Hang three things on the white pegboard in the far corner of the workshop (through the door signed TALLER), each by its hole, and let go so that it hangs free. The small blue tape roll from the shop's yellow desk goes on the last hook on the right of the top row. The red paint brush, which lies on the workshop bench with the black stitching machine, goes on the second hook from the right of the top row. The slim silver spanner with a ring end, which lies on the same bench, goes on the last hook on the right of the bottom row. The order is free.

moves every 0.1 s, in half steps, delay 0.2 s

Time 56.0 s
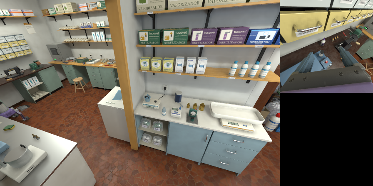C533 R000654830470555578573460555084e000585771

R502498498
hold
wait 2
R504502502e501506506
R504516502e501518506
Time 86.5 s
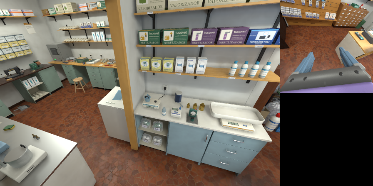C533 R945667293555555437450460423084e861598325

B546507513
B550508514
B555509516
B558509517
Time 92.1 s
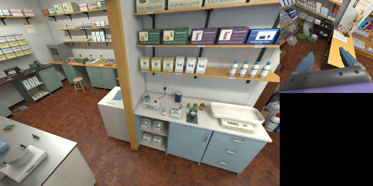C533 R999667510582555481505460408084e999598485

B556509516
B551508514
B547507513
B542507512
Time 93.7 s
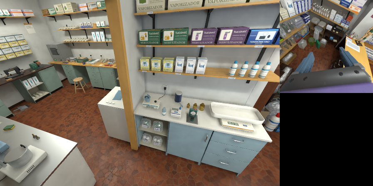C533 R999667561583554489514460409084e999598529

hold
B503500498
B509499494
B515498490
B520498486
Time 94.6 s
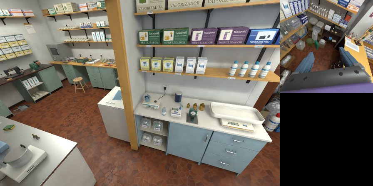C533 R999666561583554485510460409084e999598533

B545495468
B550494465
B554493462
B558492459
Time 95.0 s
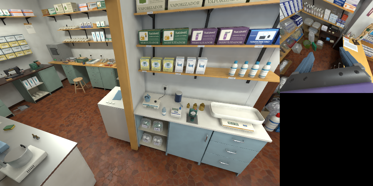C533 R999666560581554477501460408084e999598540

B561491457
B563491456
B567490453
B568490452
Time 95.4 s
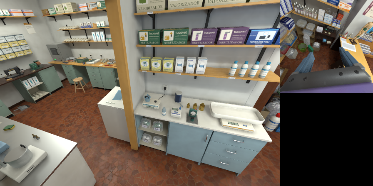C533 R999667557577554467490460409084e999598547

B570490451
B572490449
B571490449
B572489449
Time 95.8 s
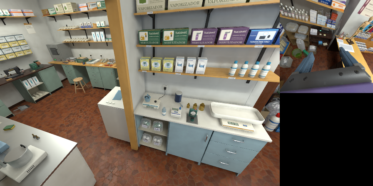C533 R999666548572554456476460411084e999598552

B573489449
B573489449
B572490449
B570490451
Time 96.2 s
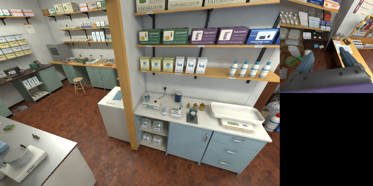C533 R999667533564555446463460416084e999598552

B568490452
B565491454
B562491456
B560491457
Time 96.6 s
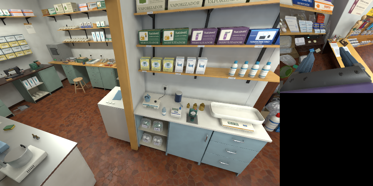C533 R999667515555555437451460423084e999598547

B556492460
B553493463
B549494466
B544495469
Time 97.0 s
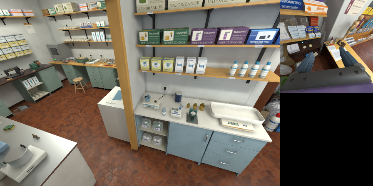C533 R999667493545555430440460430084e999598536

B540495472
B535496475
B530496479
B524497483
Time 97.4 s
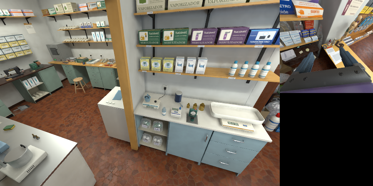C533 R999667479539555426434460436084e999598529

B518498487
B513499491
B507499495
hold
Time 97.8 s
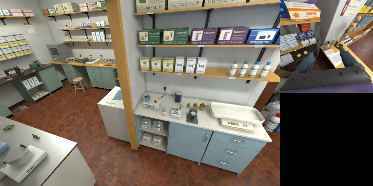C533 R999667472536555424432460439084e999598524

hold
hold
hold
hold
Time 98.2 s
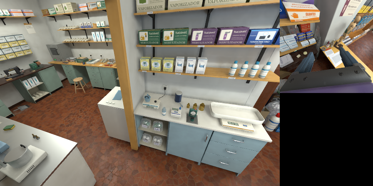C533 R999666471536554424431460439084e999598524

hold
R510518488502500500500
R523540472504498500500
R535560459506496502500
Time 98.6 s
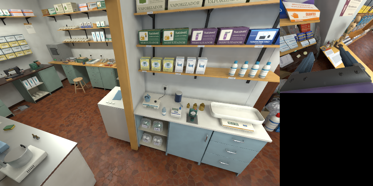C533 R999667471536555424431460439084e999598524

R537570453508496500500
R539578449510494500500
R539578445510492500500e571538471
R535578445512492500500e569542467
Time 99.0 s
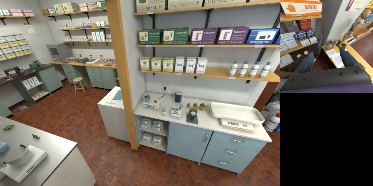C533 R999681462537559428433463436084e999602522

R531578443512492500500e569548471
R529580443512492500500e569552461
R527580444512490500500e551548427
R525580444512490502500e530544391
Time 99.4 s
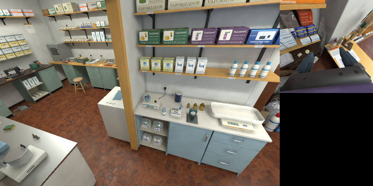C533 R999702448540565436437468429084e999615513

R525578444514490500500e516546374
R523580442514490500500e508554374
R519580442512488500500
R517580442512488500500
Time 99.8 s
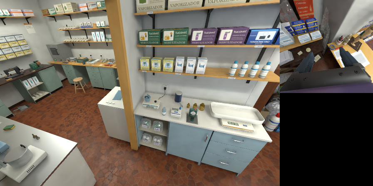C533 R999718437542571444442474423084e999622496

R511580444512488502500
R509582444512488502500
R507580442512488500500
R503580444512488500500
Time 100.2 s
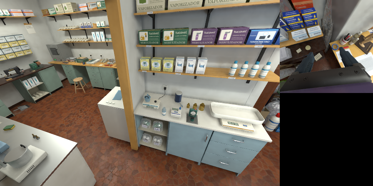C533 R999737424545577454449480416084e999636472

R501580442510490500500
R497584446512488502500
R497576446510488502500
R497572450510490500500
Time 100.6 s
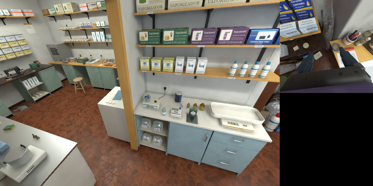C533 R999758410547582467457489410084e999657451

R499568456510490500500
R499560456508492500500
R499556458506492500500
R499552462506492502500
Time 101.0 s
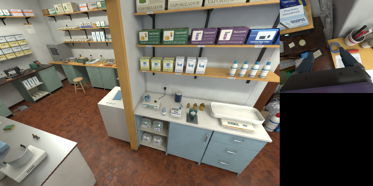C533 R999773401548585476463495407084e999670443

R501542464506494502500
R501534470504496500500
R502524478502496500500
R500514484
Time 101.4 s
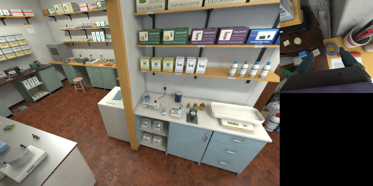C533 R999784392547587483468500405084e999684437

R502504492500498500500
hold
R498498500
hold
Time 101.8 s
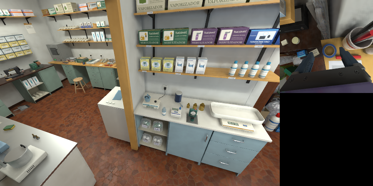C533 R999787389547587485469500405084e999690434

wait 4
R500496504
hold
R500496504
hold
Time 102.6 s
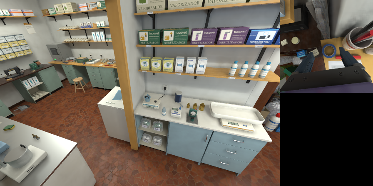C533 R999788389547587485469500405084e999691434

hold
R500510498
R502526492
R504540490
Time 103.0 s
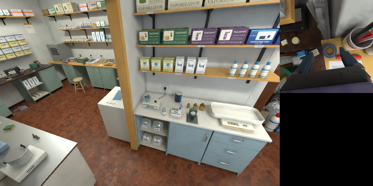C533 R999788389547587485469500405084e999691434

R506542490
R508542492
R508542498500500498500
R510530500
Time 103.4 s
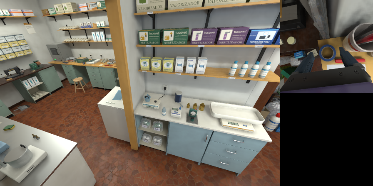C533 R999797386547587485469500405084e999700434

R504524502
R504512502
R502504500
R500500500
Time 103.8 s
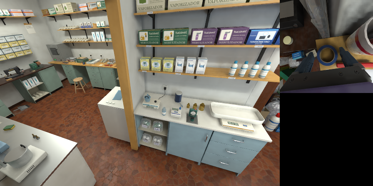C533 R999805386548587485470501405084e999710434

hold
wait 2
R498496502500500500495
hold
hold
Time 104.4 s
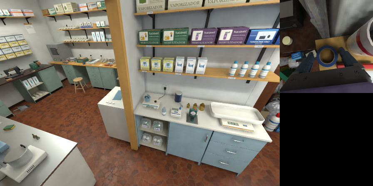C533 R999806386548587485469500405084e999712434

R500496502498500500495
hold
R498496502500500500495
hold
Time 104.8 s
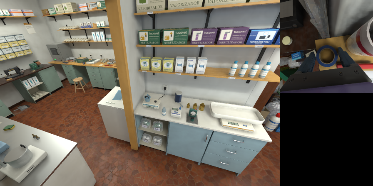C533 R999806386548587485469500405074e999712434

R498496502500500500495
hold
R500496502500500500495
hold
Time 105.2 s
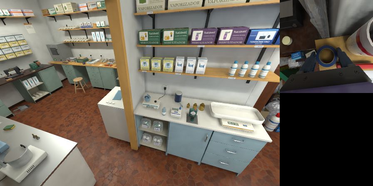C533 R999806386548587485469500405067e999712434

hold
R498490502
R496476504
R492456504
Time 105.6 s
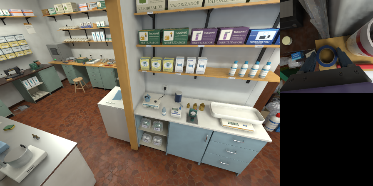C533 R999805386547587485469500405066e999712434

R488436506
R482426510
R480420510
R482438508
